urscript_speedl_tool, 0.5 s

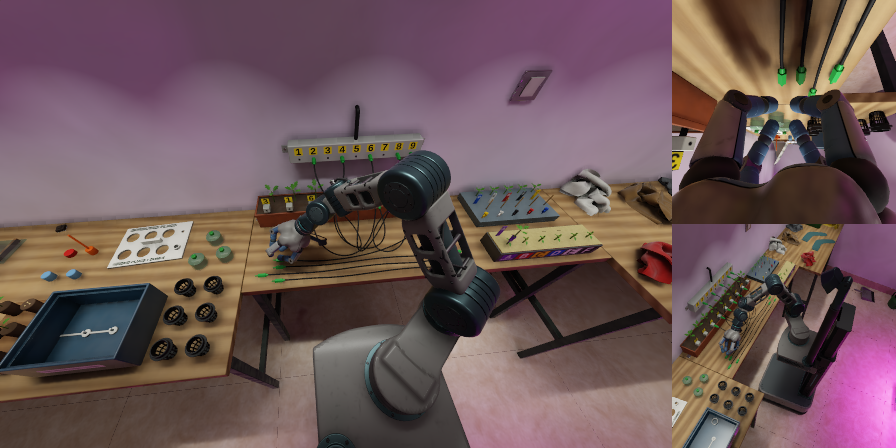R -202 648 426, -63 78 0, -53 -44 -72, 29, tips 0 -24 158, 24 0 158, 0 24 157, -23 0 157. Base. Head -8 50. Camera 725, 0 77 64, 100 0 0

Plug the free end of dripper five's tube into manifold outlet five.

speedl(in_tool([0.031, -0.043, 0.065, -0.01, 0.01, 0.03]), a=5)
rq_move(208)
set_thumb([0.000, 0.000, 0.000])
set_index([0.000, 0.000, 0.000])
set_middle([0.000, 0.000, 0.000])
set_ring([0.000, 0.000, 0.000])
set_base([0.000, 0.000, 0.000])
set_head([0.00, 0.00])
